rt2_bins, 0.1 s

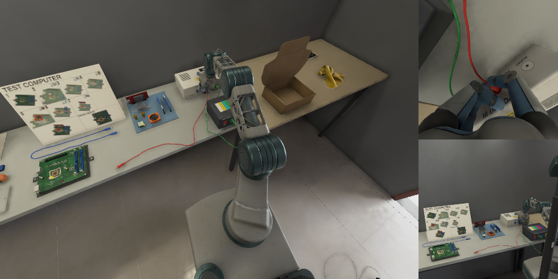R 814 -72 50, 31 5 -95, 93 16 32, 80, tips 0 28 121, 10 0 154, 0 127 135, -10 0 154. Base. Camera 7 143 730, 54 -16 -82, -28 -96 0

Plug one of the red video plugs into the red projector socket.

0 128 128 128 128 128 128 127 128 128 128 128 128 128 128 128 128 128 128 128 128 128 128
